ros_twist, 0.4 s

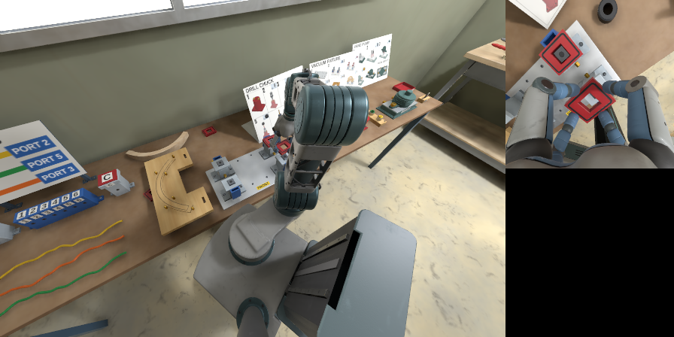R 160 -393 993, 1 -2 -100, -94 35 -2, 53, tips 0 -36 155, 43 0 156, 0 36 155, -42 0 157. Base. Head -55 55. Camera -19 104 1546, 33 -47 -82, -82 -57 0

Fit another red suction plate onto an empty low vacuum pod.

twist: {linear: {x: -0.033, y: 0.001, z: -0.093}, angular: {x: 0.00, y: -0.01, z: -0.16}}
gripper: {position: 0.038}
thumb: {thumb_x: 0.000, thumb_y: 0.000, thumb_z: 0.000}
index: {index_x: 0.000, index_y: 0.000, index_z: 0.000}
middle: {middle_x: 0.000, middle_y: 0.000, middle_z: 0.000}
ring: {ring_x: 0.000, ring_y: 0.000, ring_z: 0.000}
cmd_vel: {linear: {x: 0.000, y: 0.000}, angular: {z: 0.000}}
head: {pan: 0.00, tilt: 0.00}
